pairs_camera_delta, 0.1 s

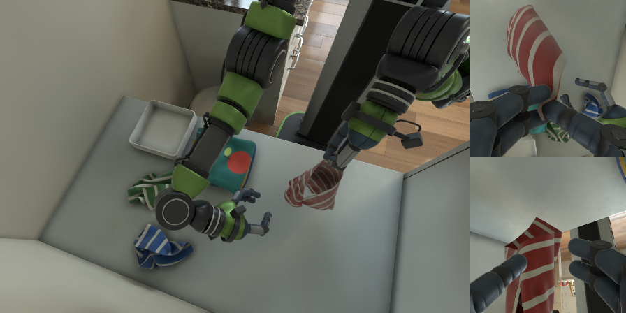R 64 129 630, 64 -10 76, -57 -73 38, 38, tips 0 -28 145, 12 27 147, -12 27 147. L 196 5 493, -18 53 83, -45 71 -55, 0, tips 0 2 140, 12 -6 144, -12 -4 144. Base. Camera 831, -5 -37 -93

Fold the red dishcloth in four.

R: position x=+7 y=+2 z=-2 rotation rx=-0.5 ry=-0.8 rz=-0.7 grip=+1 thumb thumb_x=+0 thumb_y=+0 thumb_z=+0 index index_x=+0 index_y=+0 index_z=+0 middle middle_x=+0 middle_y=+0 middle_z=+0 | L: position x=-4 y=-17 z=+7 rotation rx=-0.1 ry=+2.4 rz=+6.0 thumb thumb_x=+0 thumb_y=-18 thumb_z=-11 index index_x=+0 index_y=+16 index_z=-9 middle middle_x=+0 middle_y=+16 middle_z=-8 | base forward=+0 left=+0 turn_left=+0.0
